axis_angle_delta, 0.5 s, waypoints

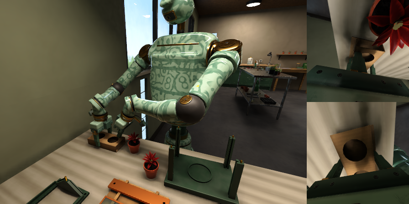R 427 -181 26, -1 0 -100, -92 -40 1, 84. L 368 -119 54, 17 -39 -90, 92 40 1, 0. Base. Camera 682 460 461, -66 -68 -33, -71 70 0

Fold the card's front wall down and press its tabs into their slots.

right position: 0.0 -0.1 -0.2; rotation: 0.42 -0.90 0.06 0.2; gripper: 9.4
left position: 0.0 0.0 -0.5; rotation: 0.72 0.69 0.01 0.5; gripper: 0.1
base: 0.0 0.0 0.0
